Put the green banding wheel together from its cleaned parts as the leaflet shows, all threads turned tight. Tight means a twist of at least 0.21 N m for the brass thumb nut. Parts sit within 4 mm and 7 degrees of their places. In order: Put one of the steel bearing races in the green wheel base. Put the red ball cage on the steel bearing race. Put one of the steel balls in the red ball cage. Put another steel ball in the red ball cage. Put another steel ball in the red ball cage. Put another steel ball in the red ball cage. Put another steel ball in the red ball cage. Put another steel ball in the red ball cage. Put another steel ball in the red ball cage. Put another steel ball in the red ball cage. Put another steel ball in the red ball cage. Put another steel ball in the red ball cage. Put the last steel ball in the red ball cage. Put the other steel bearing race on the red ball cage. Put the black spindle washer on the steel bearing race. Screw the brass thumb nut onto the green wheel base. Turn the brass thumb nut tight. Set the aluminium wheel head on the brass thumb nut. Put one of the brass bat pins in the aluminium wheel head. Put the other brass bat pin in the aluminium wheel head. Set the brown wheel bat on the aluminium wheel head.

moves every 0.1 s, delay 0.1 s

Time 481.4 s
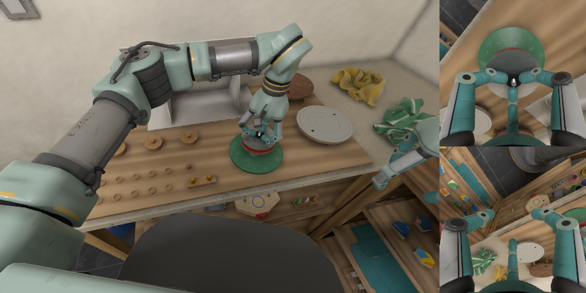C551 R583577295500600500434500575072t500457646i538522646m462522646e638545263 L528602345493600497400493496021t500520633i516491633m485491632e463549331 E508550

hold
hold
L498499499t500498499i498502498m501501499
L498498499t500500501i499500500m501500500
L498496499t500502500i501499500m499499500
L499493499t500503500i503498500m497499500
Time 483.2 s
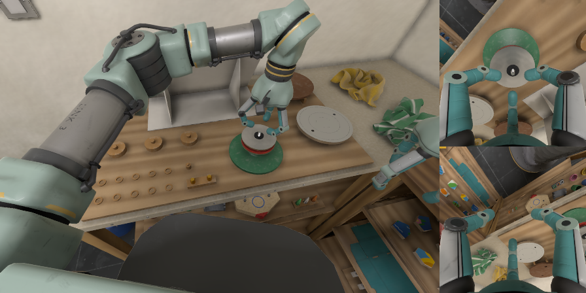C551 R583577295500600500434500575072t500457646i538522646m462522646e638545263 L528592345493600497400493496050t500533637i528484636m472483636e464542331 E508550

Lt500544511i537479512m463479512
Li533481504m467481504
Lt500523499i521488498m479488498
Lt500510498i509495498m491495498
hold
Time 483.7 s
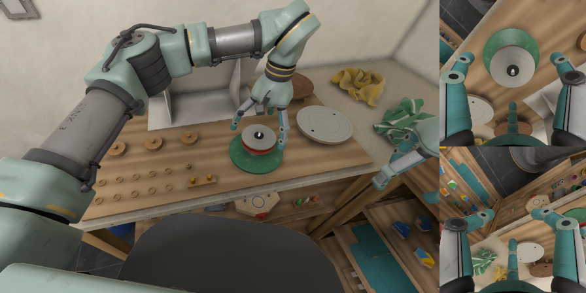C551 R583577295500600500434500575072t500457646i538522646m462522646e638545263 L528592345493600497400493496142t500578647i569460647m431460647e464542331 E508550

Li501499500
L497497499t500491500i494503500m506503500
L491494499500499500500t500486500i489506500m510506500
L480492499m510506500
L462493498500498499500t500493500i491505500m509505500
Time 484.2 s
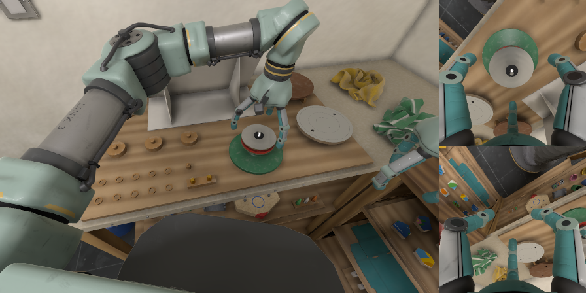C551 R583577295500600500434500575072t500457646i538522646m462522646e638545263 L527591345493600497400493495127t500570647i562464647m437464647e463541331 E508550

L447497498501497499500t500495500i490506500m509505500
L436499497501496499500t500496500i490506500m509505500e438509504
L434500497501496499500t500495500i491506500m509505500
L434500497500497499500t500494500i490506500m509506500
L435499497500497499500t500492500i490506500m509506500
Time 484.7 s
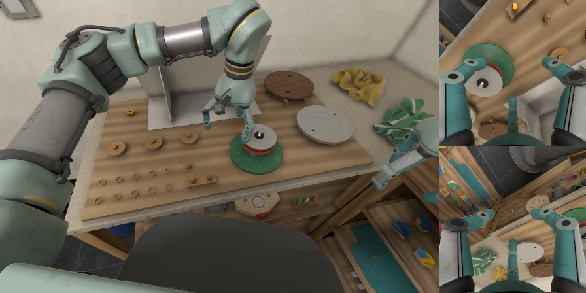C551 R583577295500600500434500575072t500457646i538522646m462522646e639545263 L504590344495600498401495491101t500562647i549472647m450471647e442543332 E508550

L434500497500497499500t500492500i490506500m510506500
L434500497500496499500t500492500i490506500m510506500
L434503498500497499500t500492500i489506500m510506500
L434504500500497499500t500492500i489506500m511506500
L434505501501497499500t500489500i489506500m511506500
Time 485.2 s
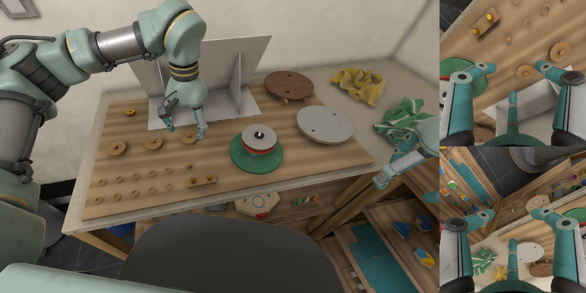C550 R584577295500600500434500575072t500457646i538522646m462522646e639545263 L477591343497600499401497486070t500549647i534481647m465480647e415545327 E508550

L434505501501497499500t500488500i495503500m507503500
L435506501501497499500t500488500i496503500m505503500
L435506501500497499500t500487500m504502500
L435506501500497500500t500497499i494503498m506504498
L436506503500497500500t500498500i499500500m502501500
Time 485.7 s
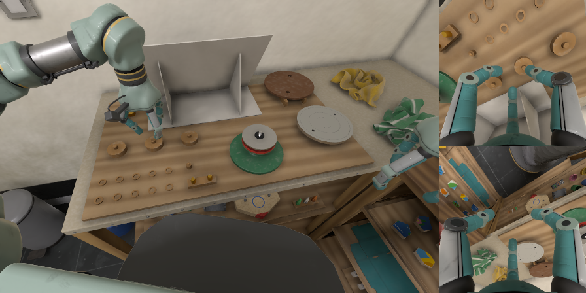C550 R584576295500600500434500575072t500457646i538522646m462522646e639545263 L447594344499600499402499481042t500531647i524486647m476486647e387547310 E508550

L437507508501497500500t500497500
L440508516501497499500
L447509528
L458510541
L470511552
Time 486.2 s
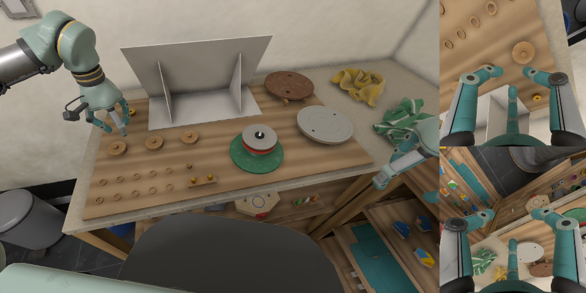C550 R584576295500600500434500575072t500457646i538522646m462522646e639545263 L423598353501600500402501478040t500528647i524486647m476486647e377549300 E508550

L480511557
L486511559
L490510556
L492510551
L495509543
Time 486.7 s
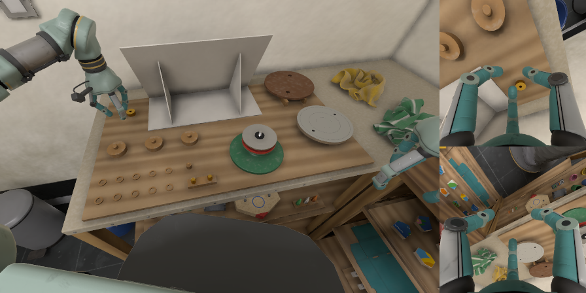C551 R584577295500600500434500575072t500457646i538522646m462522646e639545263 L416603374500600499402500478040t500528647i524486647m476486647e385549309 E508550

L497508535
L499506525
L500503514
hold
hold
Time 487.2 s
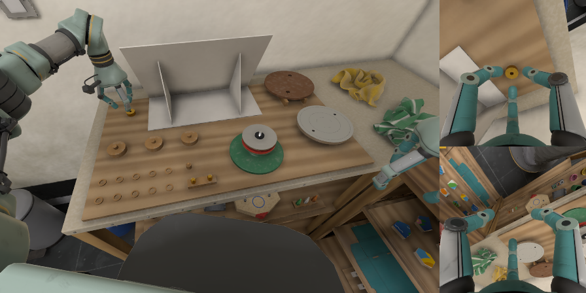C551 R584576295500600500434500575072t500457646i538522646m462522646e639545262 L414607387500600500402500478040t500528647i524486647m476486647e398550318 E508550

hold
hold
hold
L501499499
hold
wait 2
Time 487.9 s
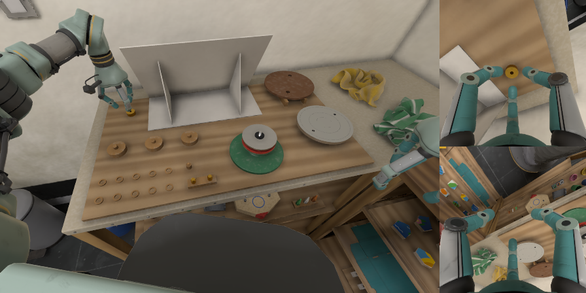C551 R584576295500600500434500575072t500457646i538522646m462522646e639545263 L414607387500600500402500478040t500528647i524486647m476486647e398550318 E508550

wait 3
L502502501
L503506503
L504513505
L504517505
L503518504
L502517501
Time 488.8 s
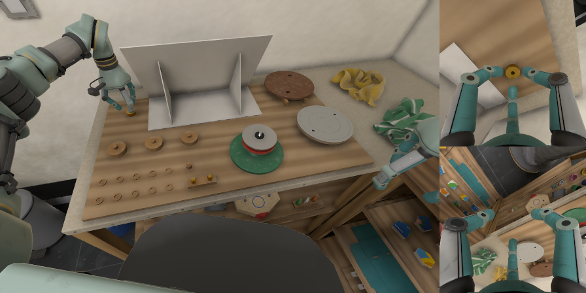C551 R584576295500600500434500575072t500457646i538522646m462522646e639545263 L415610389500600500402500478040t500528647i524486647m476486647e400552320 E508550

L500513499
L499509498
L499505498
hold
L500499499
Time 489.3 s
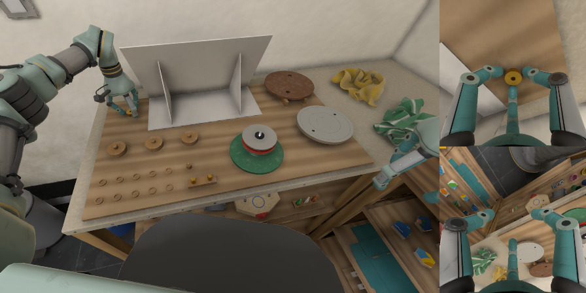C551 R584576295500600500434500575072t500457646i538522646m462522646e639545263 L416617390500600500402500478040t500528647i524486647m476486647e401556320 E508550

hold
hold
Lt500495500i496502500m505503500
Li495503500
Lt500495500i495503500m505503500
Lt500495500i495503500m505503500
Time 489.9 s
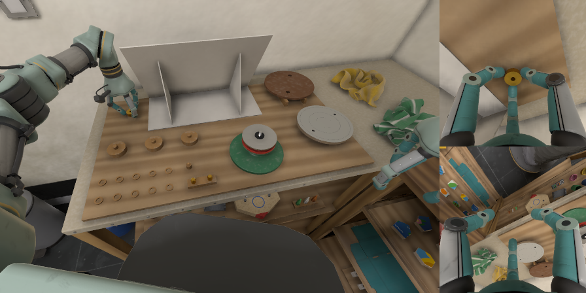C551 R584576295500600500434500575072t500457646i538522646m462522646e639545263 L416617390500600500402500478031t500524647i521488647m480488647e401555320 E508550

Lt500497500i495503500m505503500
Lt500498499i498501499m502502499
Lt500494497i493504496m507504496
Lt500490495i488507493m513507493
Lt500488495i485509492m515508492
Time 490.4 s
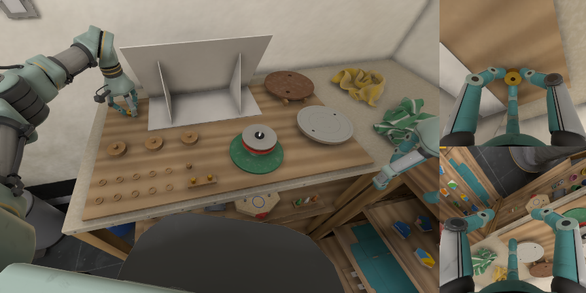C551 R584576295500600500434500575072t500457646i538522646m462522646e639545262 L416617390500600500402500478026t500521646i518489647m482490647e401556320 E508550

L500494498i486508493
L500489496
L499477490
L498468482
L501466466
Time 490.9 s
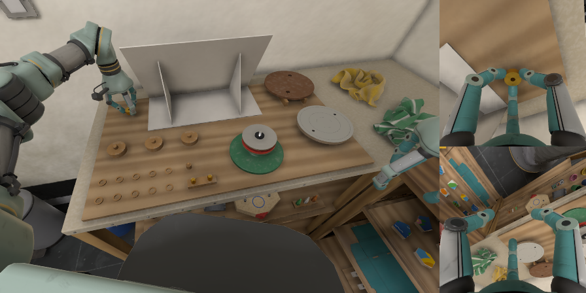C551 R584576295500600500434500575072t500457646i538522646m462522646e639545262 L416613388500600500402500478025t500521646i518489646m483490647e400554319 E508550

L504471451
L511477437499499500500
L517479430
L527480428499498499500i487509494
L537480430499498499500
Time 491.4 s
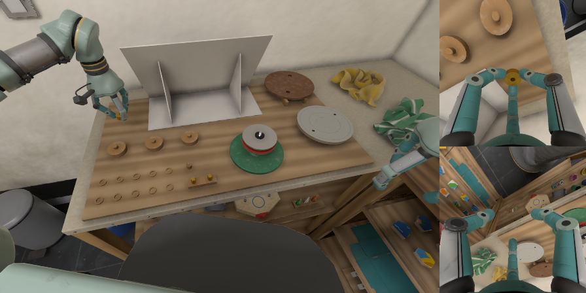C550 R584576295500600500434500575072t500457646i538522646m462522646e639545263 L419602366500600500403500477025t500521646i518489646m483490647e384549308 E508550

L550482441499498500500
L563483457499498500500
L574485475499498500500
L580486488499498499500
L582488494
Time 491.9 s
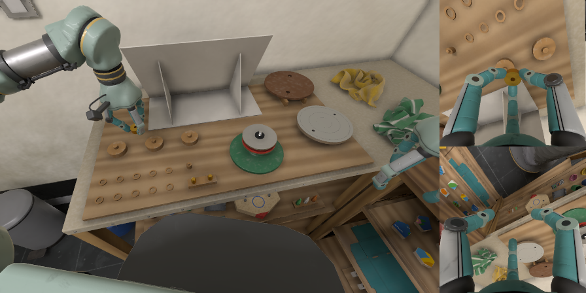C550 R584576295500600500434500575072t500457646i538522646m462522646e639545263 L447594347499600500404499474025t500521646i518489647m483490647e388548311 E508550

L582488496500499499500
L582488496500499500500
L581488497500498500500
L581488497
L581488497500498499500
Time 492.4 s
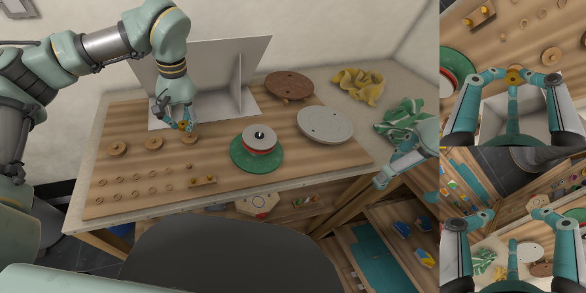C550 R584577295500600500434500575072t500457646i538522646m462522646e639545263 L481590346499600499404499472025t500521646i518489647m483490647e416546327 E508550

L581488497
L580488497
L578488497501499499500
L575489497501498499500
L563490497
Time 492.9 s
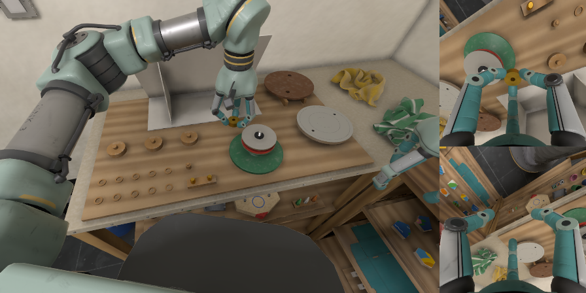C551 R583577295500600500434500575072t500457646i538522646m462522646e638545263 L515585345500600499405499470025t500521646i518489647m483490647e448542332 E508550

L546492497
L526494498
L511497499
L502498499500500500500
hold
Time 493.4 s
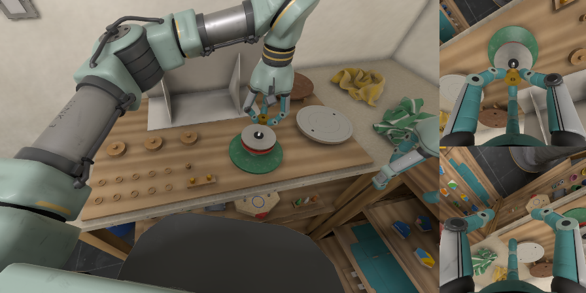C550 R583577295500600500434500575072t500457646i538522646m462522646e638545263 L528584345500600500405500469025t500521646i518489647m483490647e460540331 E508550

L499499499500500500500
Li487510493m515507493
hold
hold
hold
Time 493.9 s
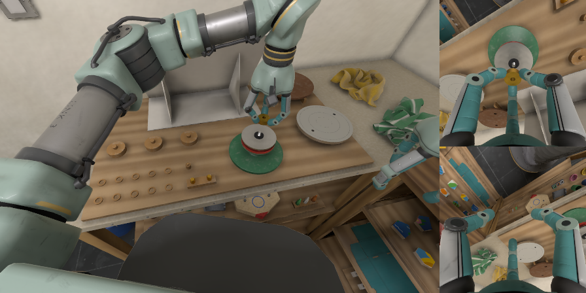C551 R583577295500600500434500575072t500457646i538522646m462522646e638545263 L528584345500600500405500469025t500521646i518490647m483490647e461540331 E508550

hold
hold
L498498498
L497498498
hold
Li486508493m513508493
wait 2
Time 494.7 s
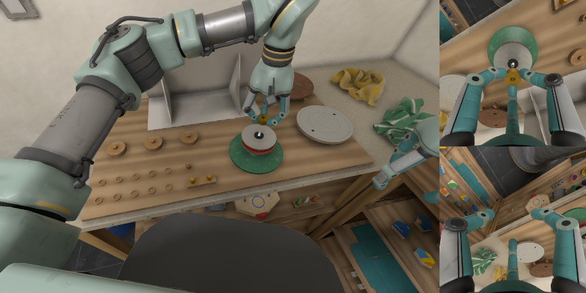C551 R583577295500600500434500575072t500457646i538522646m462522646e638545263 L528584345500600500405500469025t500521646i518490647m483490647e460540331 E508550

L499504500
L499510500
L498518500
L498521500
L498520499
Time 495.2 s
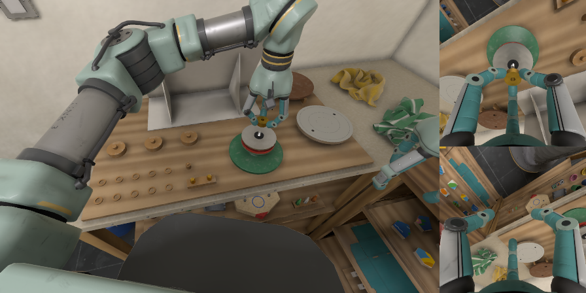C550 R583577295500600500434500575072t500457646i538522646m462522646e638545263 L528587345500600500405500469025t500521646i518490647m483490647e460542331 E508550

L499517499
L499512499
L499508499
hold
hold
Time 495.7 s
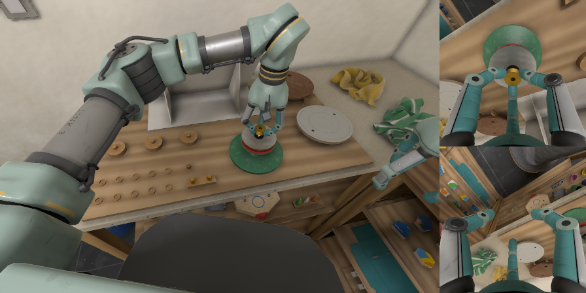C551 R583577295500600500434500575072t500457646i538522646m462522646e638545263 L528594345500600500405500469025t500521646i518490647m483490647e460547332 E508550

L498499499
hold
hold
L499500499
L499502499
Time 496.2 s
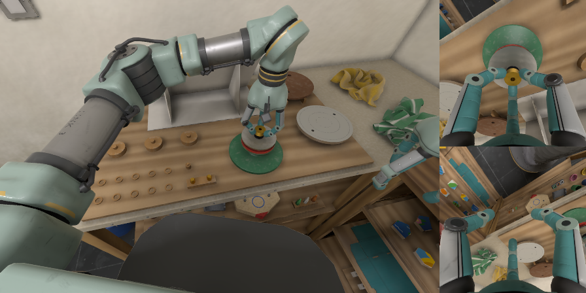C551 R583577295500600500434500575072t500457646i538522646m462522646e638545263 L528595345500600500405500469025t500521646i518490647m483490647e459548332 E508550

L499503499500505500500
L498503499500511500500
L498502499500524500500
L498500499500537500500
L498499499500552500500
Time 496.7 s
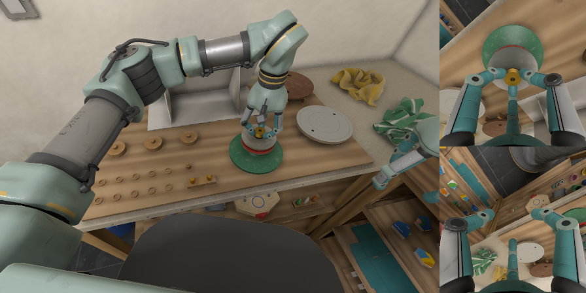C550 R583577295500600500434500575072t500457646i538522646m462522646e638545263 L528596345500600500400500491025t500521646i518489647m483490647e459547332 E508550

L498499499500562500500
L498500499500568500500
L498499499500570500500e501489499
L498499499500571500500
L498499499500572500500t500490496i487511493m515507493
